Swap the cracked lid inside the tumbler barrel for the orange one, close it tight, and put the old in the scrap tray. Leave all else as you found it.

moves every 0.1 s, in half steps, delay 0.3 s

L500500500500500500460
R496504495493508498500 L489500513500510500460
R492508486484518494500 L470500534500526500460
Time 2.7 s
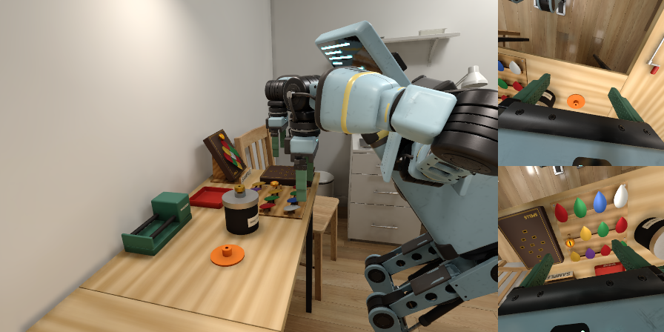C519 R526573507500600499469499405110e573532567 L532569406500600500469500405110e582525348

R489512482478524490500 L451502555500536500460
R486512481478526490500 L441504569500538500472
R488512479478526490500 L435504577500538500500
R488512479476526490500 L433504577501538502500
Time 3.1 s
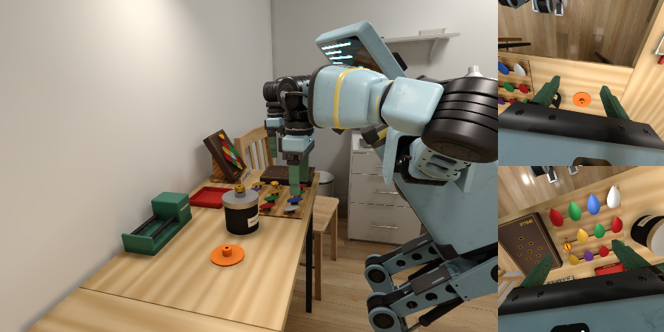C519 R525574505503600491461493408110e572534568 L527569411500600500457500410069e579522351

R488512480476528490500 L433504579501538502500
R486510481476528490500 L433502577501538502500
R486510479476526490500 L433502577501538502500e428512568
R486512479476526490500 L433502577502538501500e420536562
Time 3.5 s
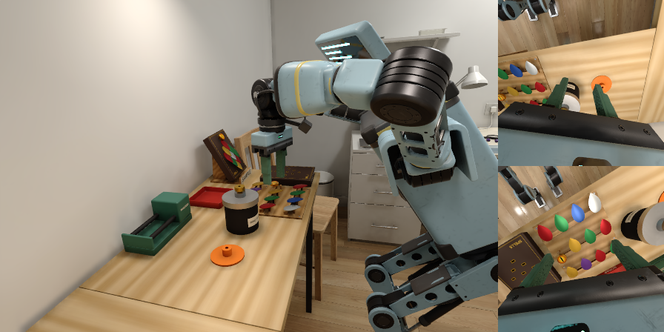C519 R522577500507596473442482420110e571540569 L513570428501600500433500426048e565511367

R486510479478526490500 L435506573502538499500e426544561
R486510479478526490500 L440508567500538500500e438542559
R486508479476526490500 L458518549501536502500e454536544
R486508481476526490500 L478530525501536502500e474528518
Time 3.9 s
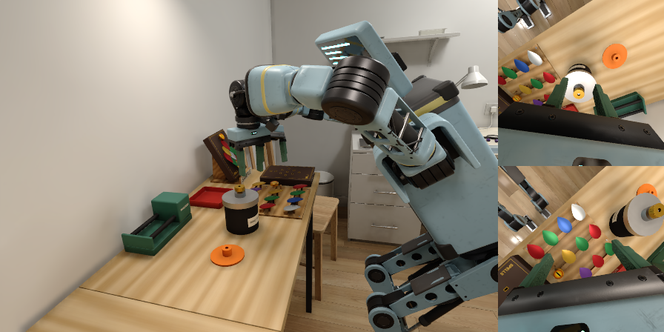C519 R519579496507589455426475438110e570546572 L499571445500600500414500449048e550512384

R486510481479526491500 L490526509501554502500
R484508480479526491500 L497510503500578500500
R484508480476526490500 L500502500500592500500
R482510482476526490500 L500500500500596500500
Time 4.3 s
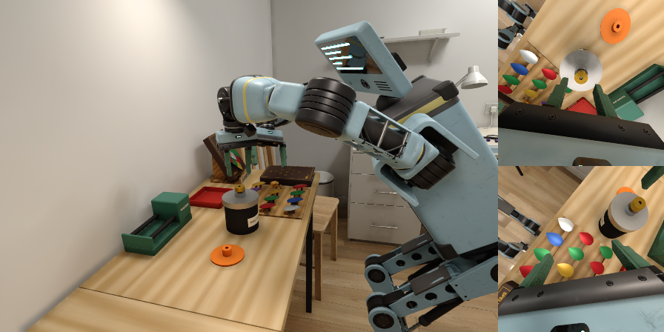C519 R516581491503580439413472459110e571552574 L491576454500600500403500477048e539520393

R482508482476526490500 L501500498500598500500
R484508482476526490500 L500500500500598500500
R484508482478526490500e508522514 L500500500500598500500
R483508484478526490500e508520512 L500500500500598500500
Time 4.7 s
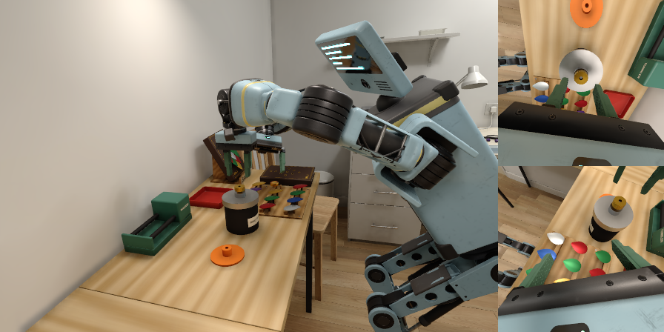C519 R512583487495568427405474482110e572559577 L491576454500600500411500545048e537524393

R483508484476526490500e508524512 L500500500500598500500
R481508485476528490500 L500500500498598501500
R481510485478528490500 L500502500498572501500
R483508484479526491500 L500498500500532500500
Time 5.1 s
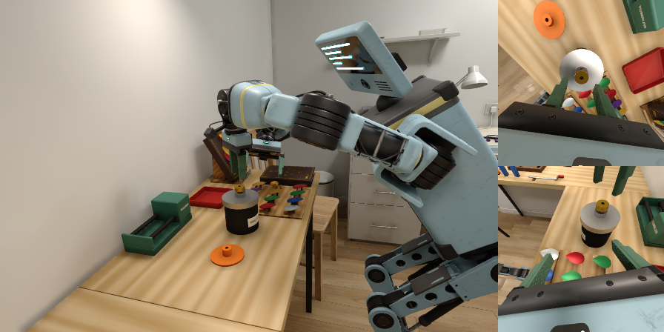C519 R508585483485555418402481506110e573564580 L491576454500600501465500594048e536527392

R483510484476526490500
R484510486476526490500 L500500500
R485516485483520492500
R486528481491510496500
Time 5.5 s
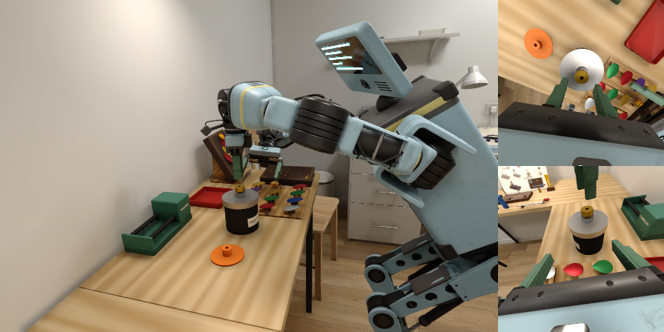C519 R504587480471542414404492528110e574569582 L491576454500600500507500600048e535528392

R488532479
R490532480500502500500
R494526487
R498514492
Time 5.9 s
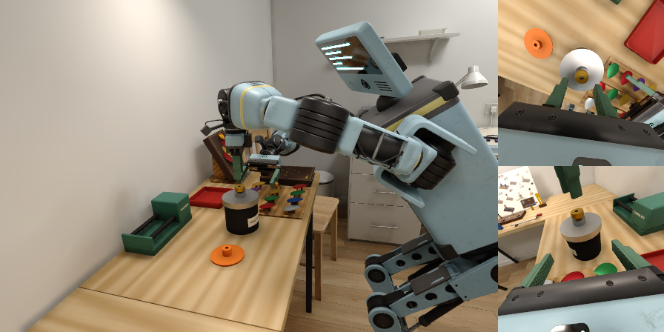C519 R501592476462534414408500540110e574573581 L491576454500600500507500600048e535528392

hold
hold
R498500499 L500504500500502500500
R492508486 L501520502500516500500
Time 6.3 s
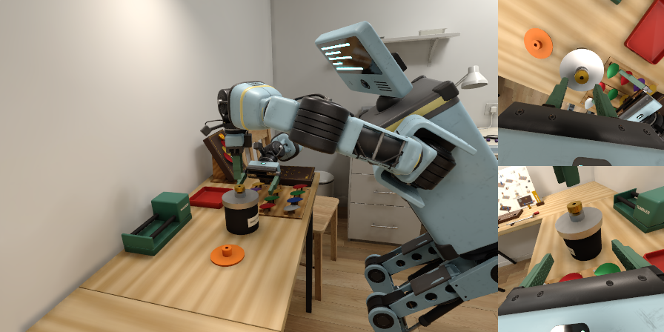C519 R499596474462534414409500541110e573576578 L491576454500600500507500600048e535528392

R483516470 L501538502500528500500
R479520462 L498542501500534500500
R478520460 L498536501500536500500
R480520460 L500530500500536500500
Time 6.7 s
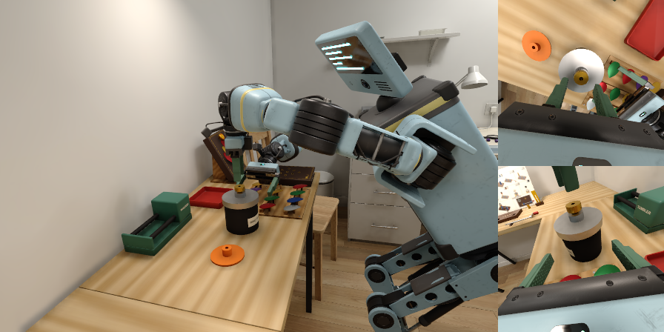C519 R498597471462534414409500541110e572576576 L491579455500600500515500599048e535529391

R482518457 L500526500500538500500e494522493
R481518455 L500516500500556500500
R479516456 L500506500500568500500
R483516461 L500500500500546500500
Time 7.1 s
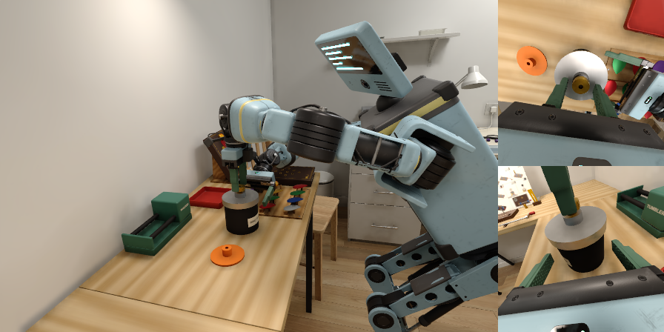C519 R493602463462534414409500541110e569580566 L491587455500600500541500591048e534533391

R487512468 L500498500500516500500
R493508481
hold
R498500501
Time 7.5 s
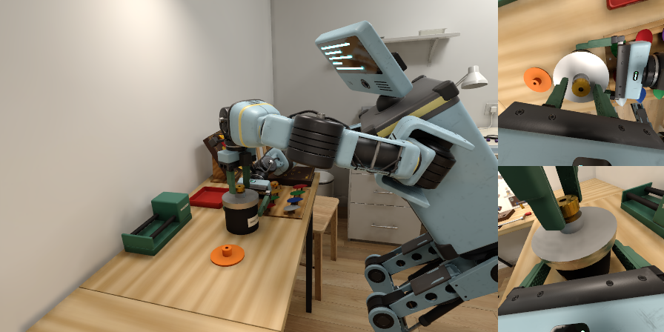C519 R489605453462534414409500541110e567583555 L491588455500600500572500570048e533536390

R500500500500500500488
hold
R500500500
hold
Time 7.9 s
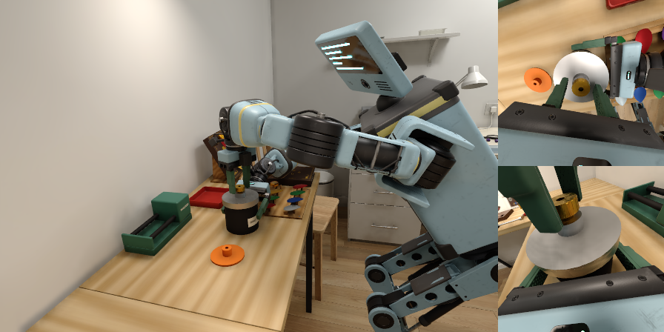C519 R489606452462534414409500541110e566584552 L491588455500600500572500570048e533536390

hold
R498500501500500500493
R498500501500500500504
hold
hold
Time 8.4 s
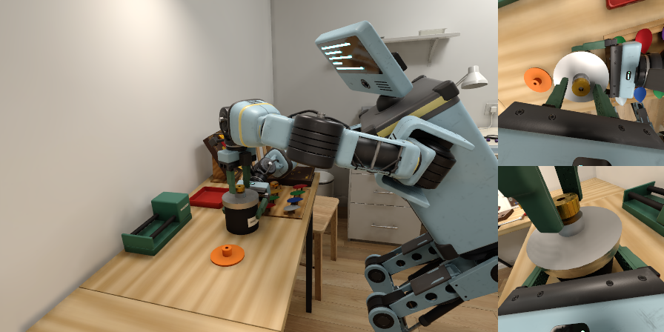C519 R489606452462535414409500541103e566584552 L491588455500600500571500570048e533536390

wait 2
L500500500500500500460
L500500500500500500460
L500500500500500500460
L500500500499500498469
hold
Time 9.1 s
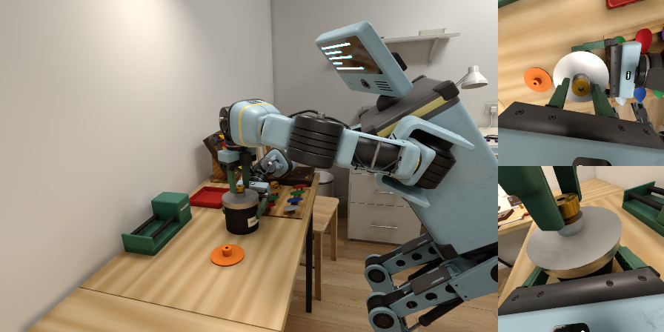C519 R489606452462535414409500541103e566584552 L491588455500600500572500570035e533536390

hold
L500500500500476500500
L500500500500432500500
L501500502500402500500
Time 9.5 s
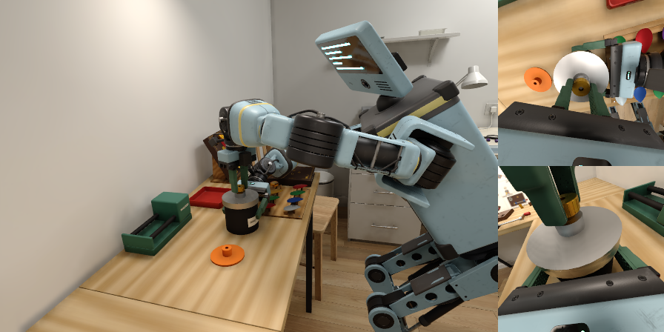C519 R489606452462535414409500541103e566584552 L491588455500600500571500570030e533536390

L499500502501394502500e502492501
L498500501501390502500
L500500500501390502500
L500500500501392502500
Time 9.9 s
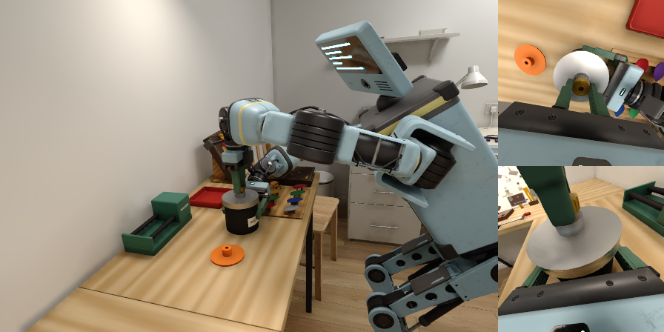C519 R489606452462535414408500540103e566584552 L491588455500600500526500597030e533534390

L500500500500394500500
L500500500500392500500e503490503
L500500500501392502500
L500500500500392500500
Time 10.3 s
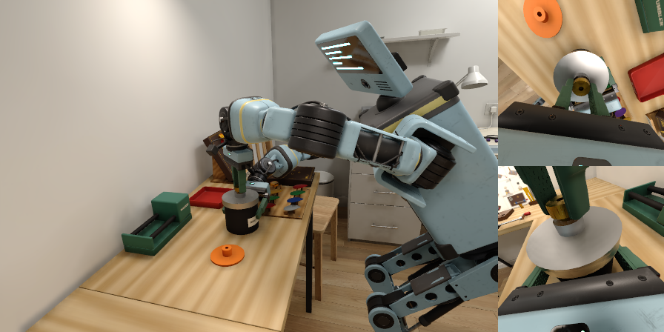C519 R489606452462535414408500540103e566584552 L491588455500600500447500585029e534531391

L500500500500392500500
L500500500501392502500
L500500500500392500500e505488503
L500500500500392500500
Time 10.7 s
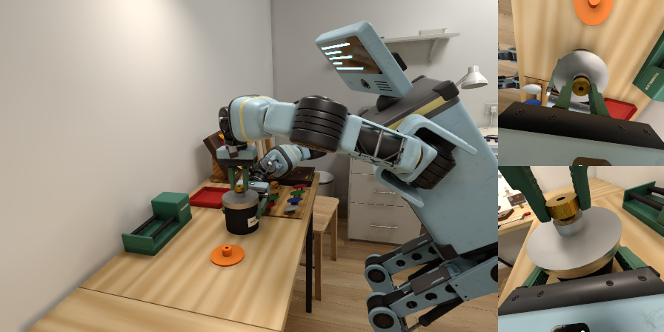C519 R489606452462535414408500540103e566584552 L491588455500600500402500518029e535528392

L502500499501392502500
L502500499501392502500
L502500499500394500500
L502500499500394500500
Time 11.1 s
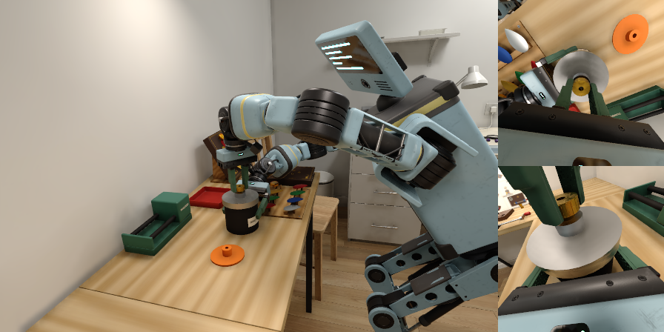C519 R489606452462535414408500540103e566584552 L491588455500600500420500440029e536525393

L502500499500392500500
L502500501500392500500
L502500501500392500500
L502500501502392499500e506488507
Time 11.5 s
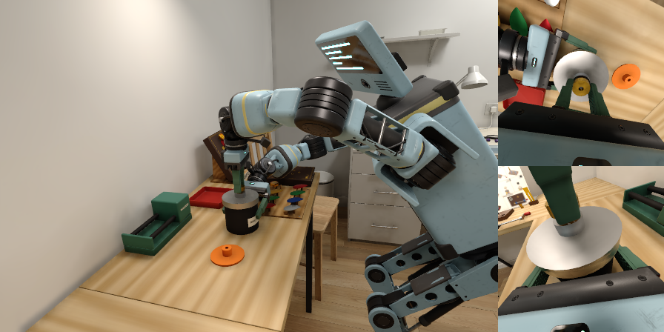C519 R489606452462535414408500540103e566584552 L490588455500600500488500401029e538520395

L502500501500394500500e502498499
L502500501500392500500e499502498
L502500501502392499500e501500498
L501500502502392499500e500500500
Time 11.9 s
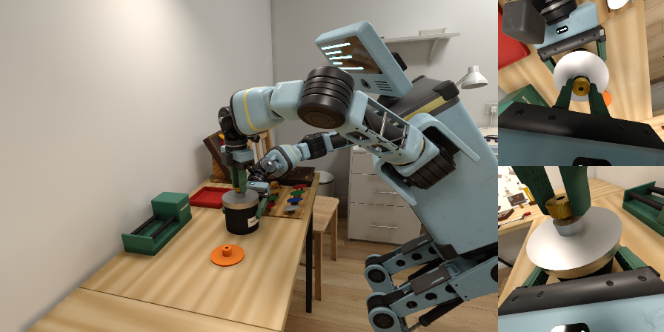C519 R489606452462535414408500540103e566584552 L490588454500600500565500424029e540516397

L501500502501394502500e499500498
R498500501500500500509 L501500502501418502511
L501500502501460502500
hold
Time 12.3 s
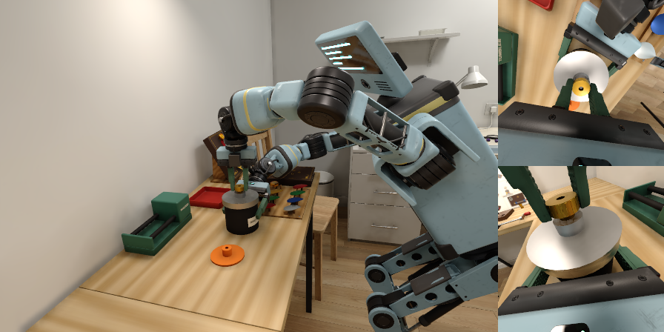C519 R489606452462535414408500540103e566584552 L491588454500600500600500496029e540516398

L498500501500500500500
L498500501500526500500e489526484
L500502500500568500500e479552469
L499502498500596500500
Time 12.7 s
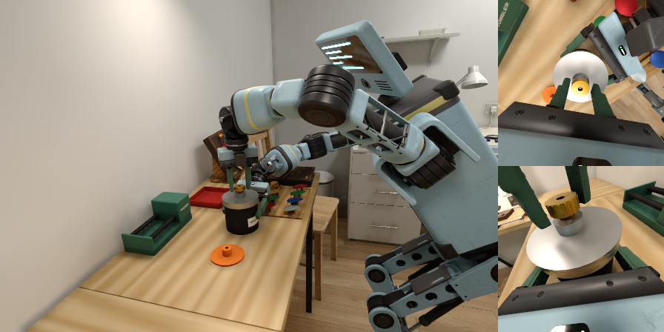C519 R489606452462535414408500540103e566584551 L491588455500600500597500524040e540516398

L499500498500604500500e488530487
L501500502499606498500
L498502501499606498500
L498500501500606500500
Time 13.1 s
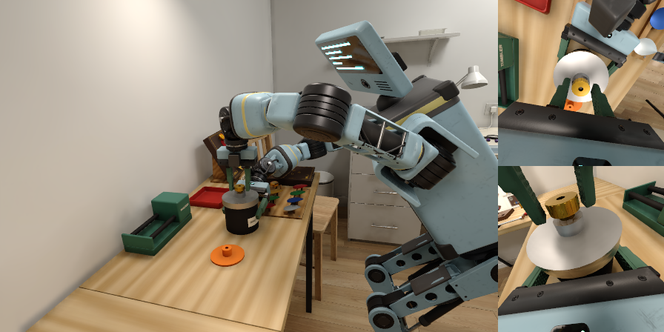C519 R489606452462535414408500540103e566584552 L491588455500600500595500470040e537523394

L500500500500608500500
L500500500500606500500e494518493
L500500500500606500500
L500502500500606500500
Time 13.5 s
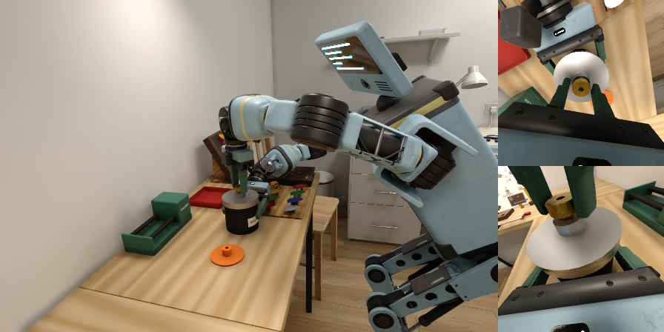C519 R489606452462535414408500540103e566584551 L491588455500600500544500410040e536527392

L500502500498606501500
L500500500498608501500e493518498
L500500500500606500500
L498502499499606498500
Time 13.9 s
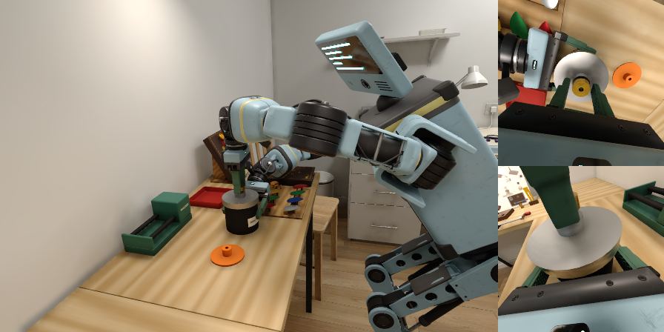C519 R489606452462535414408500540103e566584551 L491588455500600500465500406040e535530391

L498500501499606498500
L501500502500608500500
L500500500500606500500e495516497
L500500500500606500500
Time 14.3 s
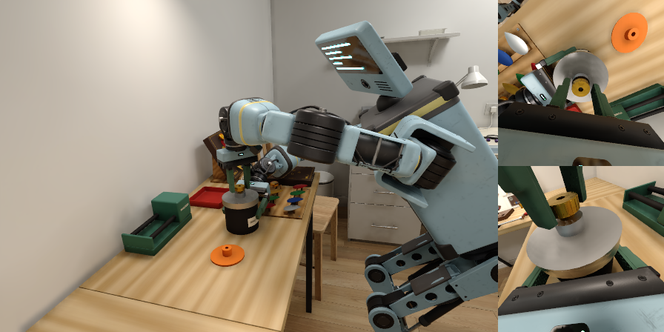C519 R489606452462535414408500540103e566584551 L491588455500600500408500461040e534534390

L500502500500606500500
L500500500500606500500
L500500500500606500500
L498500501500606500500
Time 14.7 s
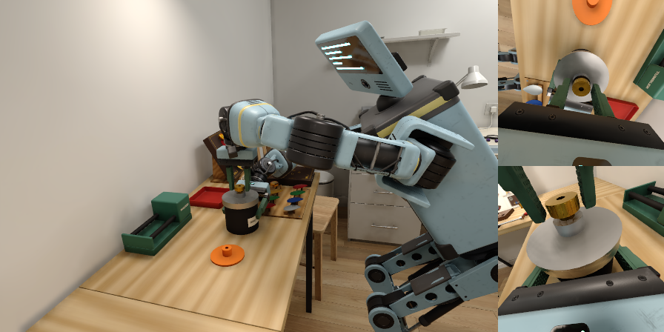C519 R489606452462535414408500540103e566584551 L491588455500600500408500540040e533536390

L498502501500608500500
L500500500500606500500
L500500500500606500500
L500500500500606500500e494514502
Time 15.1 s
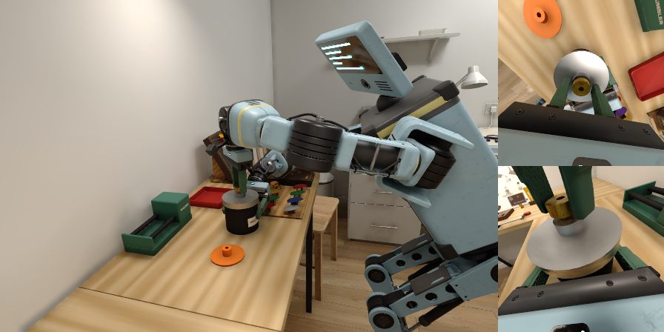C519 R489606452462535414408500540103e566584551 L491588455500600500466500594040e532537390

L500502500500608500500
L498502501500582500500
L500500500500538500500
L500500500500510500500
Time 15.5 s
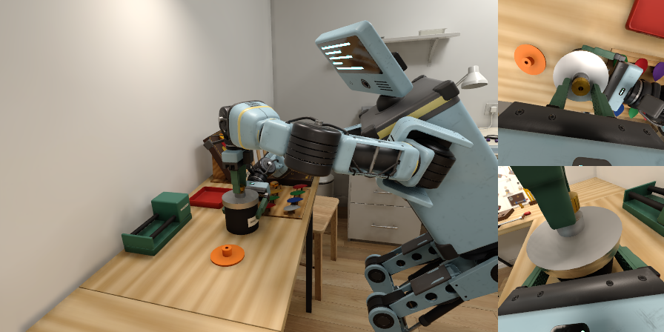C519 R489606452462535414408500540103e566584551 L491588455500600500545500589040e532539390

hold
L500500500500500500460
hold
hold
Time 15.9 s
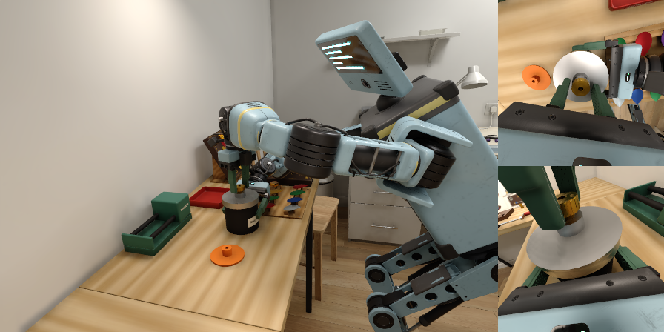C519 R489606452462535414408500540103e566584551 L491588455500600500568500573040e532540390

hold
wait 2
L500500500500454500500
L500500500500410500500e502496499
L500500500500394500500
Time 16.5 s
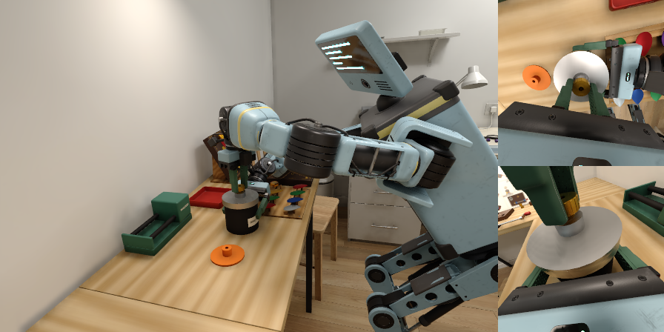C519 R489606452462535414408500540103e566584551 L491588455500600500568500573030e532540390

L500500500500394500500
L500500500500394500500e502494499
L500500500500394500500
L500500500501394502500
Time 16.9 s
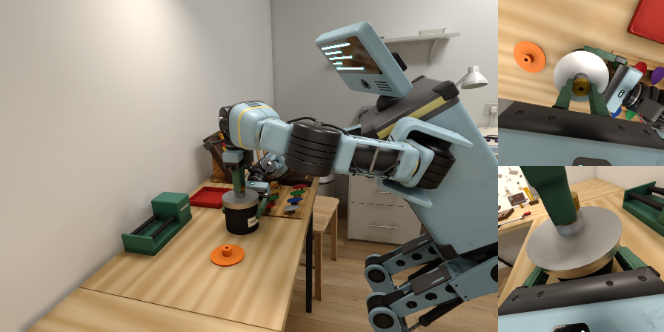C519 R489606452462535414408500540103e566584551 L491588455500600500521500598030e532539390

L500500500501394502500
L500500500500392500500
L500500500500392500500e502492501
L500500500500394500500
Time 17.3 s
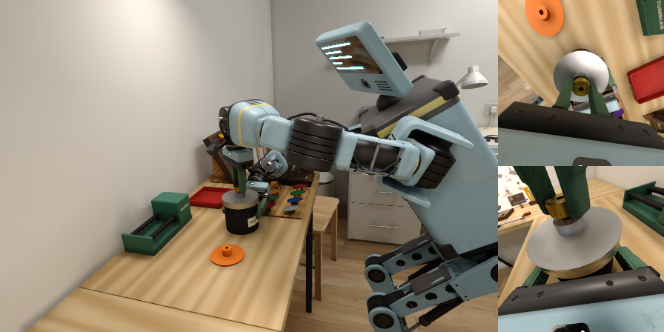C519 R489606452462535414408500540103e566584551 L491588455500600500444500583030e533537390

L500500500500394500500
L500500500500394500500e504490501
L500500500501394502500
L502500499501394502500
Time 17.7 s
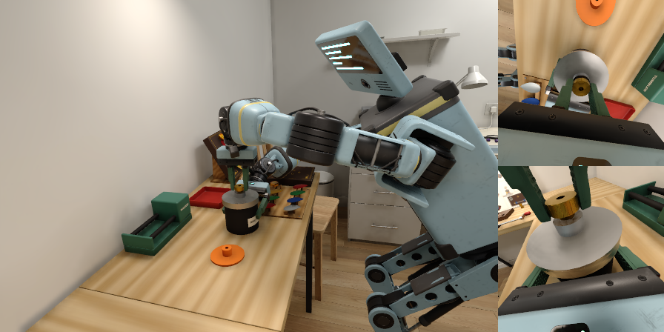C519 R489606452462535414408500540103e566584551 L491588455500600500401500515030e533534391

L502500499500394500500
L502500499500392500500e502492501
L502500499500394500500
L502500499500394500500
